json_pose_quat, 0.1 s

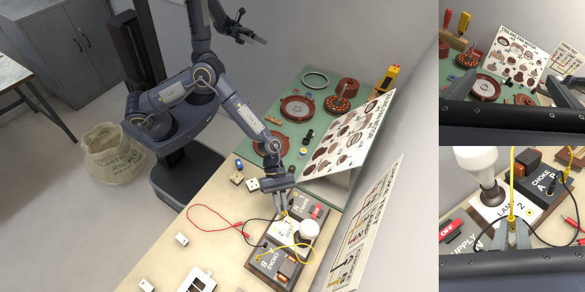R 696 -187 85, 58 -51 -63, -66 -75 0, 10. L 237 388 282, 99 -13 -7, -9 -90 43, 110. Base. Camera 751 -560 876, -39 47 -79, 80 60 -4
{"right": {"position": [0.696, -0.187, 0.085], "rotation": [0.151, 0.845, -0.319, 0.401], "gripper": 0.010}, "left": {"position": [0.237, 0.388, 0.282], "rotation": [0.194, 0.722, 0.116, 0.653], "gripper": 0.110}, "base": [0.000, 0.000, 0.000]}

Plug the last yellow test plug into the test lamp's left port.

{"right": {"position": [0.696, -0.188, 0.085], "gripper": 0.000}, "left": {"rotation": [0.194, 0.722, 0.116, 0.654]}}
